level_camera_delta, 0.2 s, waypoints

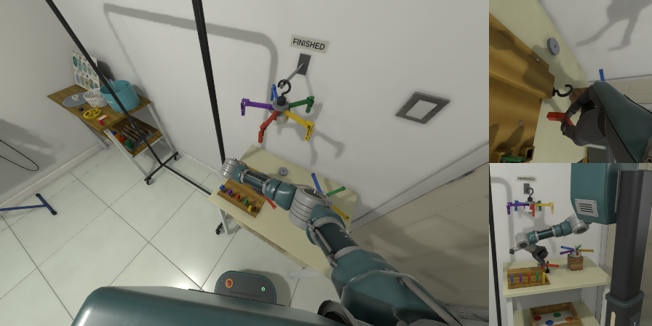R 88 697 353, 32 85 -42, 84 -4 55, 2, tips 15 33 124, 17 56 125, 6 45 66, -10 42 59, -22 41 53. Base. Camera 787, 0 80 60, 100 0 0

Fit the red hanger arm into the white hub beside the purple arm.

R519497488500520499498t501506498i501494498m500499500r500499500l501500500 B500500500
